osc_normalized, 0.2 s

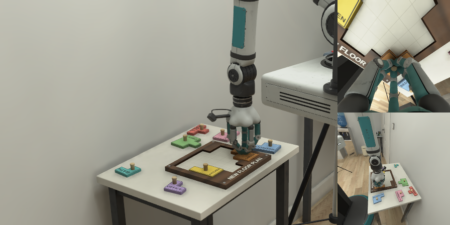R 429 22 35, 0 0 -100, 8 -100 0, 8, tips 0 -11 146, 11 -4 146, 8 10 146, -7 10 146, -11 -4 146. Base. Camera -769 1166 752, 77 -55 -33, -60 -80 -6

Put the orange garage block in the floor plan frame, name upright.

[-0.006, -0.002, -0.001, 0.000, 0.000, 0.000, 0.88, 0.000, -0.038, 0.016, 0.061, -0.018, 0.029, 0.033, 0.053, 0.028, -0.031, 0.046, 0.027, -0.062, -0.019, 0.033, 0.000, 0.000, 0.000]
